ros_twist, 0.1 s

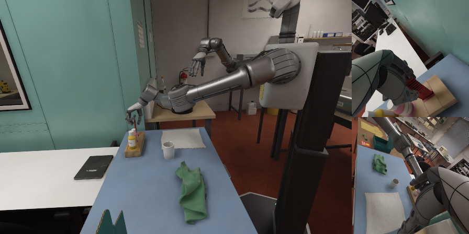R 513 -142 1212, 3 13 -99, 21 97 14, 104, tips 9 -10 133, 25 112 135, 6 113 135, -11 113 131. L 847 156 939, 3 3 -100, -91 -41 -4, 24, tips 15 -30 134, 25 -70 135, 6 -71 135, -11 -44 71. Base. Camera 153 1004 1381, 40 -84 -36, -91 -41 -4

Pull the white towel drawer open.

right_twist: {linear: {x: 0.043, y: -0.049, z: -0.120}, angular: {x: 0.00, y: 0.01, z: -0.61}}
right_gripper: {position: 0.104}
right_thumb: {thumb_x: 0.000, thumb_y: 0.000, thumb_z: 0.000}
right_index: {index_x: 0.000, index_y: 0.000, index_z: 0.000}
right_middle: {middle_x: 0.000, middle_y: 0.000, middle_z: 0.000}
right_ring: {ring_x: 0.000, ring_y: 0.000, ring_z: 0.000}
left_twist: {linear: {x: 0.008, y: 0.001, z: 0.196}, angular: {x: 0.00, y: 0.00, z: 0.00}}
left_gripper: {position: 0.024}
left_thumb: {thumb_x: 0.000, thumb_y: 0.000, thumb_z: 0.000}
left_index: {index_x: 0.000, index_y: 0.000, index_z: 0.000}
left_middle: {middle_x: 0.000, middle_y: 0.000, middle_z: 0.000}
left_ring: {ring_x: 0.000, ring_y: 0.000, ring_z: 0.000}
cmd_vel: {linear: {x: 0.000, y: 0.000}, angular: {z: 0.00}}
